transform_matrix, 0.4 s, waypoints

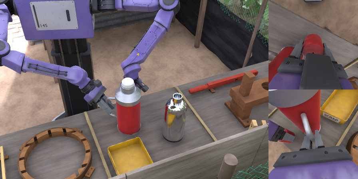R 452 239 108, 34 66 -67, 89 -46 0, 15. L 344 340 49, 0 0 -100, -55 84 0, 64. Camera 1413 299 1110, -73 4 -68, 6 100 -1
right matrix: 0.312 0.886 0.343 0.452 0.594 -0.464 0.657 0.239 0.741 -0.001 -0.671 0.108; gripper: 0.015
left matrix: -0.838 -0.545 0.002 0.344 -0.545 0.838 0.000 0.340 -0.001 -0.001 -1.000 0.049; gripper: 0.064

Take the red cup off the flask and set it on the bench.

right matrix: 0.312 0.886 0.344 0.452 0.594 -0.464 0.657 0.239 0.742 -0.001 -0.671 0.108; gripper: 0.000
left matrix: -0.837 -0.547 0.001 0.344 -0.547 0.837 0.001 0.341 -0.001 0.000 -1.000 0.037; gripper: 0.054
